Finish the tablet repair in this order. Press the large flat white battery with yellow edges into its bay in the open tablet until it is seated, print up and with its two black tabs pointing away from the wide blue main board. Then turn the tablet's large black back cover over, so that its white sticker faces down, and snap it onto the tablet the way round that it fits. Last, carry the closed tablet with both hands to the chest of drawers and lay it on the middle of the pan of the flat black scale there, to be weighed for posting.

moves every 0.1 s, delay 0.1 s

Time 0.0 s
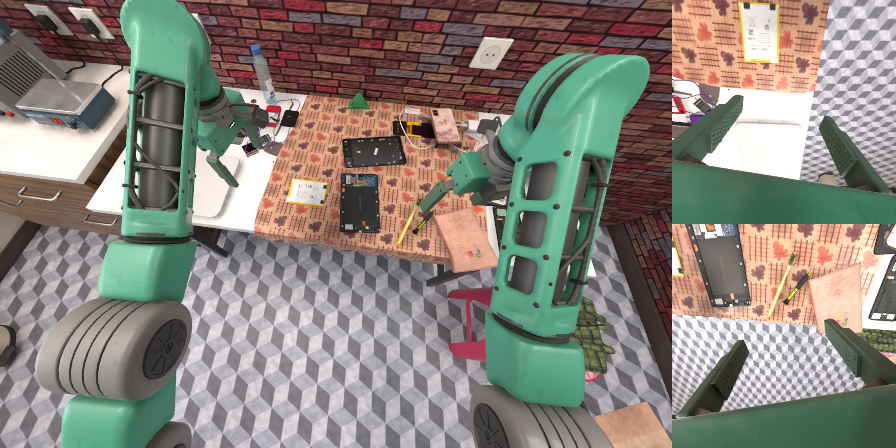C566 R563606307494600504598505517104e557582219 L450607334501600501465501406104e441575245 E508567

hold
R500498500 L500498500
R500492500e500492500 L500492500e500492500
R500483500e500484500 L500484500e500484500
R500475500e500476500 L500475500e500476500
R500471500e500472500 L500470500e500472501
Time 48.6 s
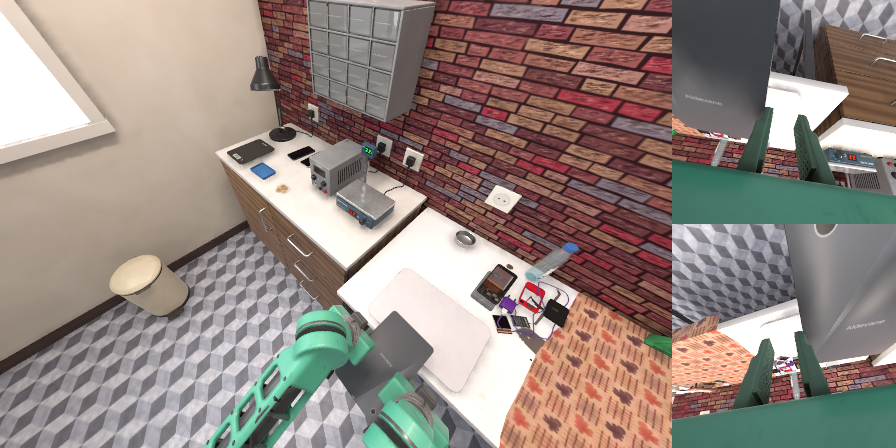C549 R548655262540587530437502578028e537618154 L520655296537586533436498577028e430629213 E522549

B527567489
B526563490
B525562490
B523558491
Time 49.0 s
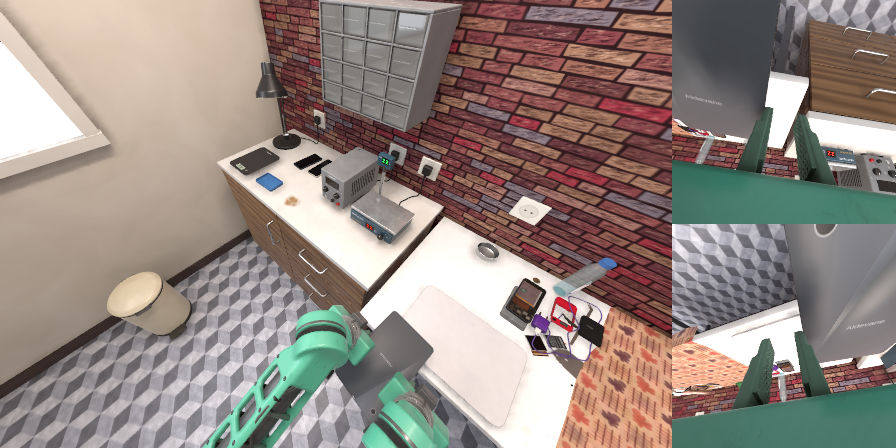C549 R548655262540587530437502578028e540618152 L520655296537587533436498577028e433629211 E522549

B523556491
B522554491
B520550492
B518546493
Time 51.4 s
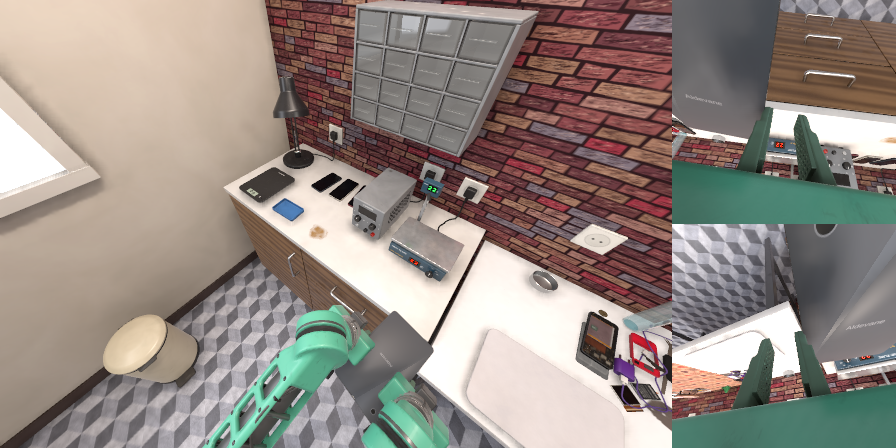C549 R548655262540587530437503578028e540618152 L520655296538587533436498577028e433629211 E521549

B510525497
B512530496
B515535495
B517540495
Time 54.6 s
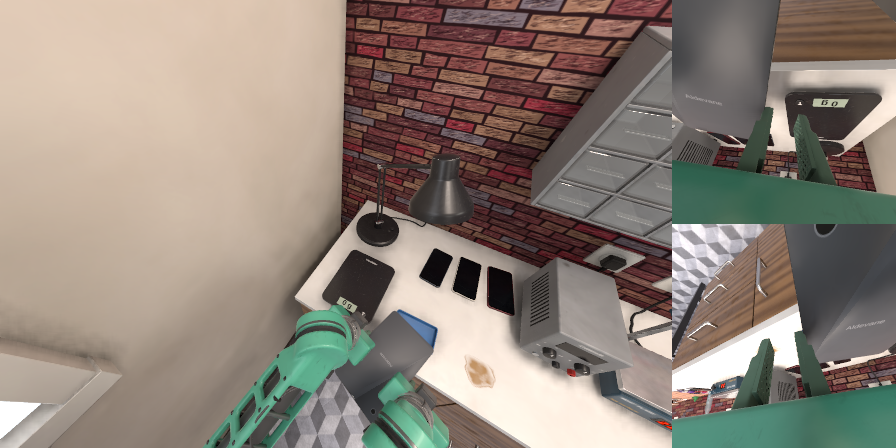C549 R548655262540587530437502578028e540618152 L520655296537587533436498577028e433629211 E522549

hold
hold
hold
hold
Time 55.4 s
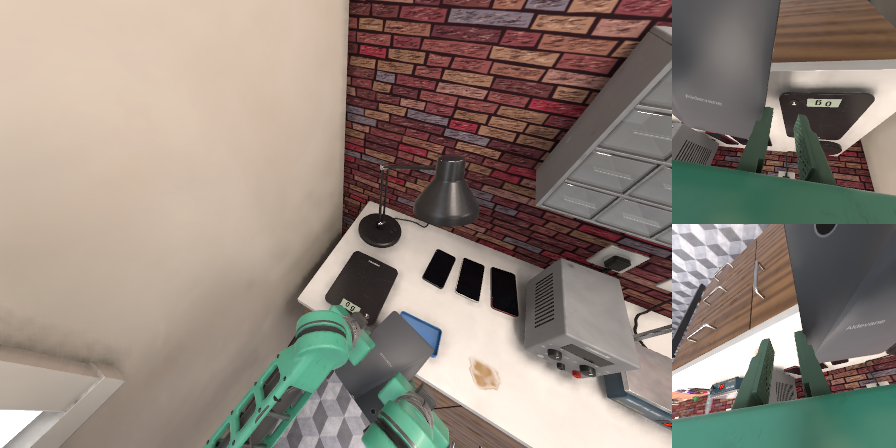C549 R548655262540587530437503578028e540618152 L520655296537587533436498577028e433629211 E522549

R493498529502500502500 L503501519
R492499546 L503502535499502498500
R490500555503501502500 L502503546499503498500
R489502559503501502500 L502505550
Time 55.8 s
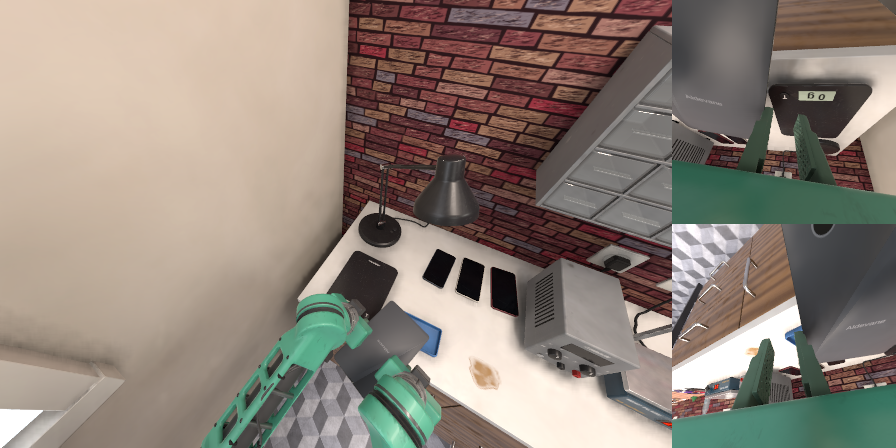C549 R547656271541587529438503578028e539619159 L519656305538587533436498577028e436629214 E522549

R488501560503501502500 L501505551
R489501561 L501504551499502498500
R489501561503500502500 L502504551499503499500
R489501560503501502500 L502505551
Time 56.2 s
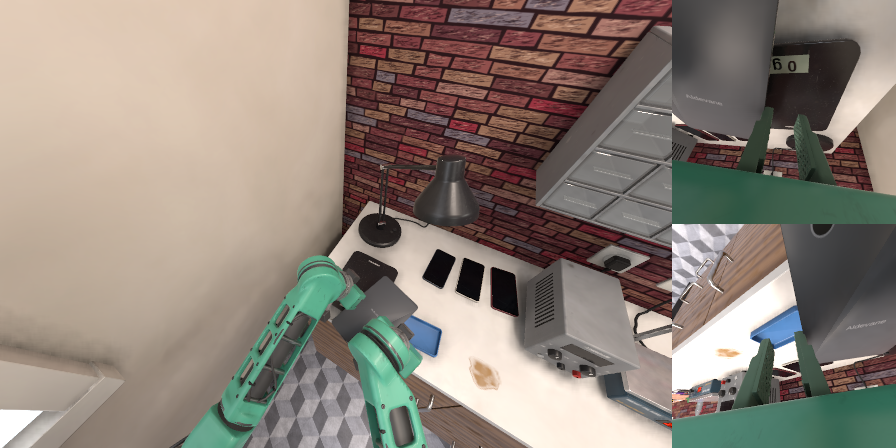C549 R545659291541587528440503580028e535618179 L518658326538586532438498578028e442627227 E522549

R489501559 L502506551498503498500
R489502557 L501508547
R490505552 L501510542
R491510543503500502500 L502514532
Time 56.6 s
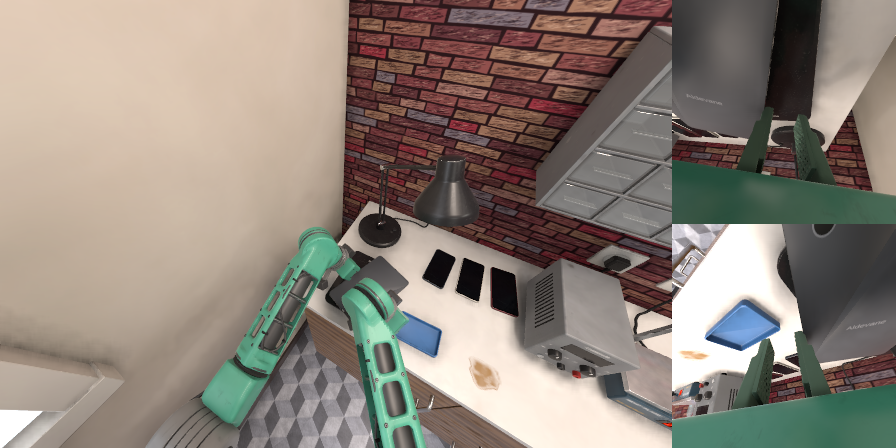C549 R543661311542587527441503581028e532614198 L517661346539587531439499580028e448621242 E522549

R492513533 L503517523499501499500
R492513523 L504518513
R493510517 L504516506
R494508512 L505513501
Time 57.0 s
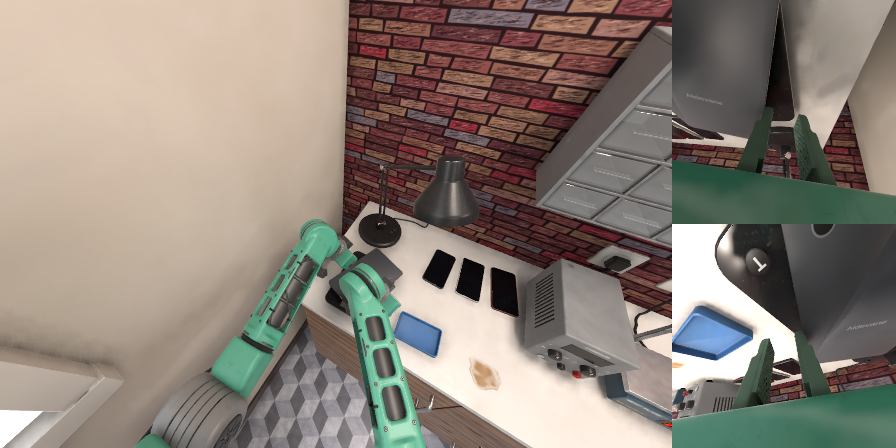C549 R543667320542587527442503581028e531610210 L516666355539587531440499580028e450617250 E522549

R494507509 L505511498
R494504507 L505509496
R494501506 L505508495
R494498506 L505505495
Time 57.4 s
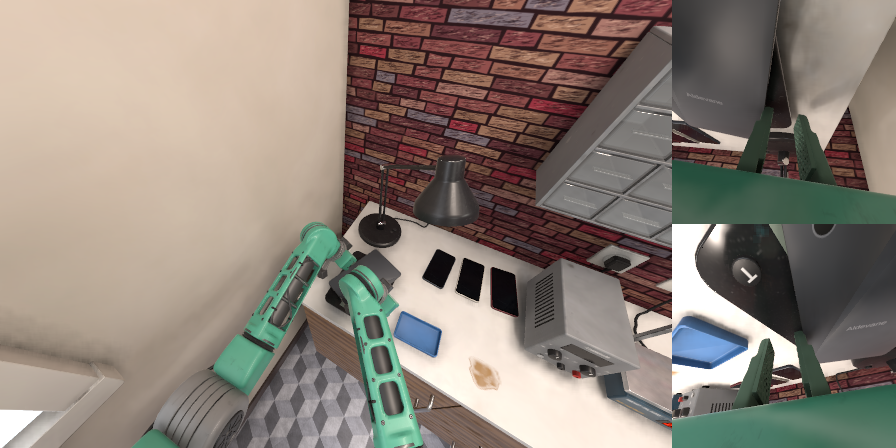C549 R543671322542587527442503581028e531610211 L516670357539587531440499580028e450617252 E522549

hold
hold
R496497503 L504500497
R498496501 L502498500
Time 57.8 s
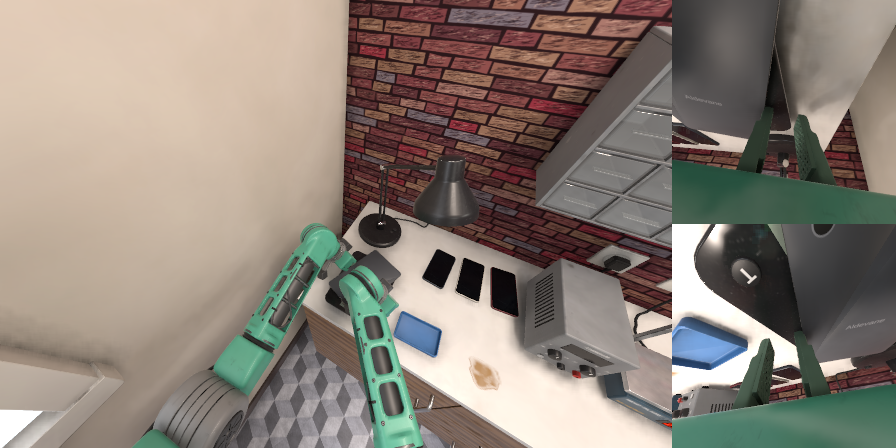C549 R543671322542587527441503581028e531610211 L516671357539587531439498580028e450617252 E522549

R501490498 L499493503
R503482494 L496485505
R501475485 L493475498
R498473474500500500540 L490471485500500500540
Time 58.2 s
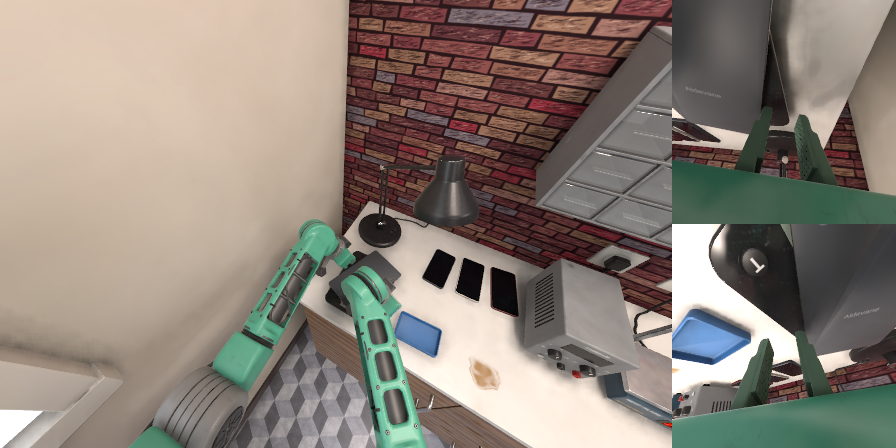C549 R543667320541587529441500581030e531611209 L515668358540586530440500580030e450616253 E522549

R491473460 L487473466
R488476451500500500500 L486476454
R486477447 L485477448
R486478448 L486478448
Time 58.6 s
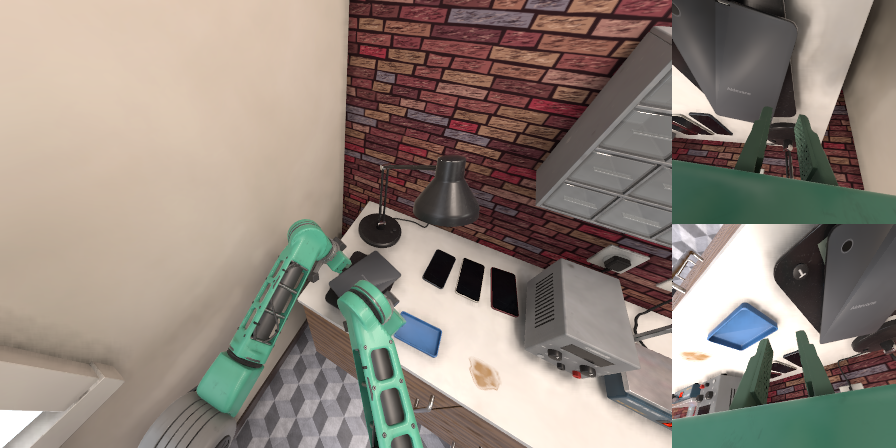C549 R540657305540586530441500581034e532614197 L510657345540586530440500580030e446620244 E522549

R489481455 L487481456
R491485465 L490485467
R495491479 L494490480
R497496490 L498495490
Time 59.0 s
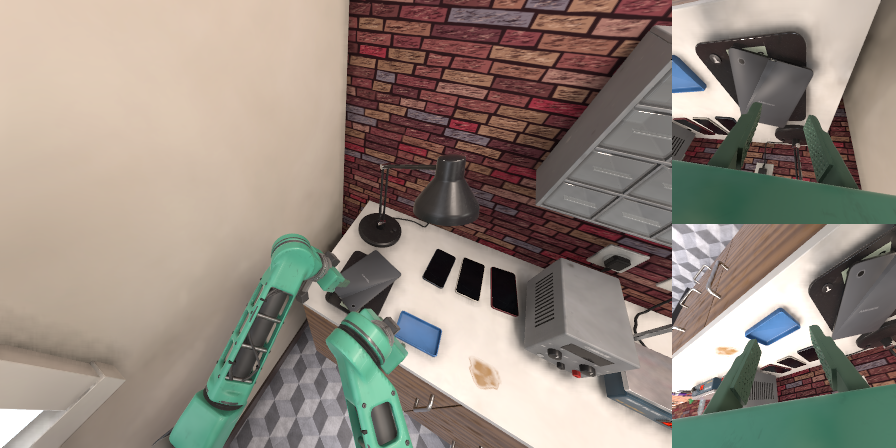C549 R536650289540586530441500580069e533615182 L506651330540586531440500580060e440624231 E522549

R499499497
hold
hold
hold
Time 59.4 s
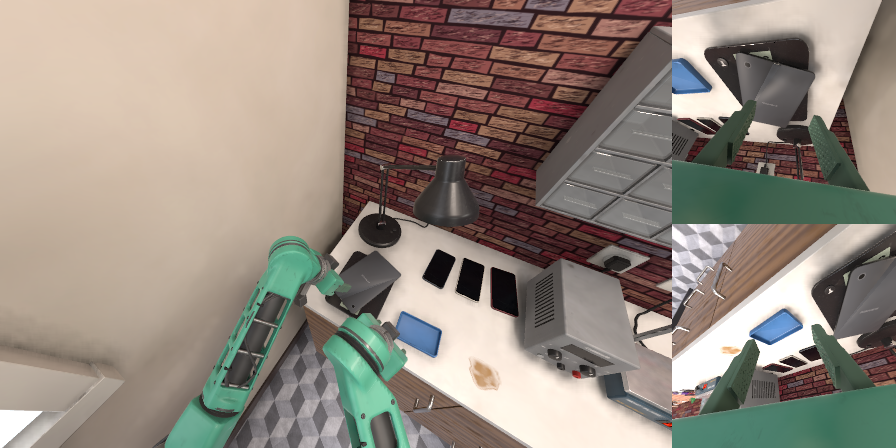C549 R535649288540587530441500581070e534615180 L505650328540586530440500580070e440624229 E522549

hold
hold
hold
hold
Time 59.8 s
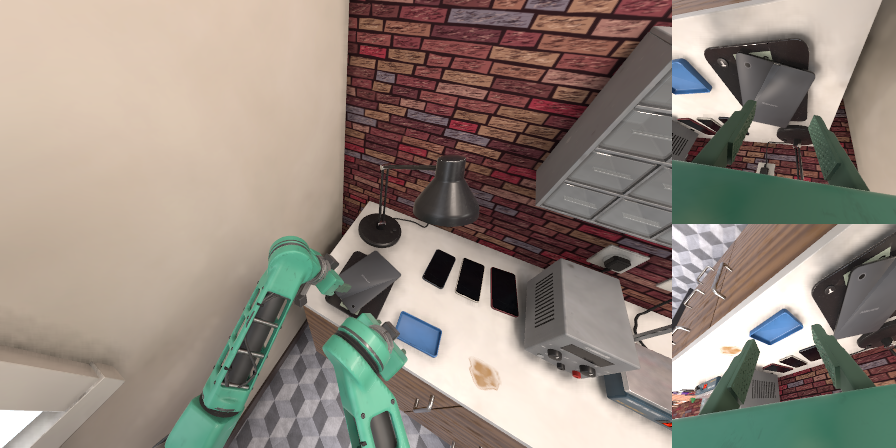C549 R535649288540587530441500581070e534615180 L505650328540587530440500580070e440624229 E522549

hold
hold
hold
hold
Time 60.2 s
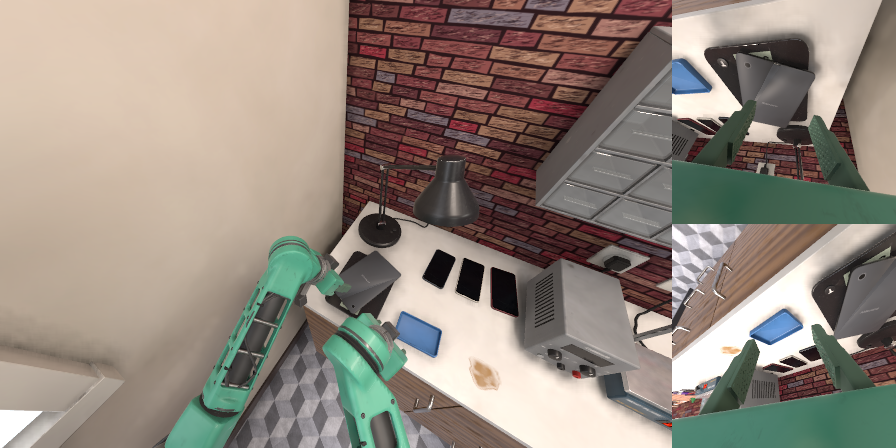C549 R535649288540587530441500581070e534615180 L505650328540587530440500580070e440624229 E522549

done
